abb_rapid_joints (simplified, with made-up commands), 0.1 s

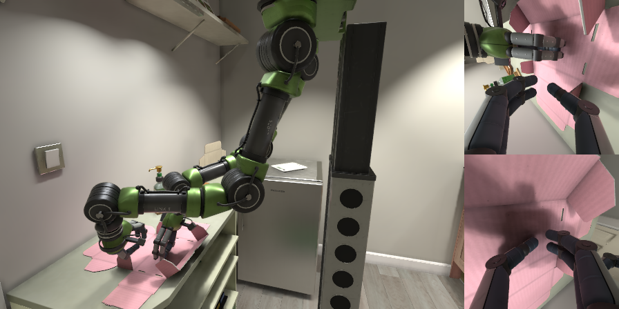R joints -52 29 52 -10 -81 -37, 447 277 25, 10 55 -83, -9 83 55, 11, tips 0 -14 145, 12 15 147, -12 15 147. L joints 33 11 85 16 -97 -121, 492 330 102, 10 -81 -58, 10 59 -80, 15, tips 0 18 146, 12 -15 146, -12 -15 146. Torso joints 756. Base. Camera -12 924 540, 31 -92 -23, -95 -31 0
T_ROB_R: MoveAbsJ [-52.0,29.1,51.9,-10.2,-81.3,-37.2], v10, fine, tool0;
T_ROB_R: g_MoveTo 11.3;
T_ROB_R: Set_thumb [0.0,-13.8,144.9];
T_ROB_R: Set_index [11.5,14.6,146.6];
T_ROB_R: Set_middle [-11.5,14.6,146.6];
T_ROB_L: MoveAbsJ [32.8,11.2,85.3,16.1,-96.7,-120.7], v10, fine, tool0;
T_ROB_L: g_MoveTo 15.3;
T_ROB_L: Set_thumb [0.0,17.5,146.0];
T_ROB_L: Set_index [11.5,-14.9,146.5];
T_ROB_L: Set_middle [-11.5,-14.9,146.5];
Set_torso [756.1];
Set_base [0.0,0.0,0.0];

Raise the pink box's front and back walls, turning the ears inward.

T_ROB_R: MoveAbsJ [-52.2,29.1,50.3,-10.6,-79.9,-36.7], v100, fine, tool0;
T_ROB_R: g_MoveTo 36.6;
T_ROB_R: Set_thumb [0.0,-39.3,149.9];
T_ROB_R: Set_index [11.5,14.9,146.7];
T_ROB_R: Set_middle [-11.5,14.9,146.7];
T_ROB_L: MoveAbsJ [29.6,19.4,71.0,15.9,-89.7,-119.2], v600, fine, tool0;
T_ROB_L: g_MoveTo 14.7;
T_ROB_L: Set_thumb [0.0,16.9,145.7];
T_ROB_L: Set_index [11.5,-15.3,146.6];
T_ROB_L: Set_middle [-11.5,-15.3,146.6];
